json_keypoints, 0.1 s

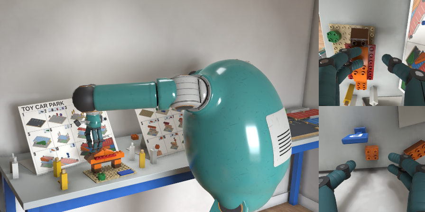R 512 -581 73, 6 -3 -100, 40 92 0, 57, tips 0 -38 146, 12 37 147, -12 37 147. L 512 200 111, 0 0 -100, 95 -32 1, 34, tips 0 27 146, 12 -26 147, -12 -22 144. Base. Camera -663 1362 714, 57 -79 -25, -81 -59 3
{"right": {"points": [504.6, -578.0, 193.1, 496.6, -616.6, 73.3, 527.2, -545.7, 73.3], "thumb": [0.0, -37.8, 145.8], "index": [11.5, 36.6, 146.7], "middle": [-11.5, 36.6, 146.7]}, "left": {"points": [511.6, 200.0, 230.9, 537.6, 191.3, 111.1, 486.7, 208.3, 110.8], "thumb": [0.0, 26.8, 145.5], "index": [11.5, -25.7, 146.7], "middle": [-11.5, -22.2, 144.1]}, "base": [0.0, 0.0, 0.000]}

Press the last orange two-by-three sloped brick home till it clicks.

{"right": {"points": [505.4, -577.9, 193.2, 497.3, -616.7, 73.5, 528.0, -545.5, 73.5], "thumb": [0.0, -38.0, 145.8], "index": [11.5, 36.9, 146.7]}, "left": {"points": [509.8, 200.0, 219.9, 538.1, 191.1, 100.1, 483.2, 209.4, 99.8], "thumb": [0.0, 27.1, 145.6], "index": [11.5, -25.9, 146.9], "middle": [-11.5, -29.0, 147.9]}, "base": [0.0, 0.0, -0.001]}
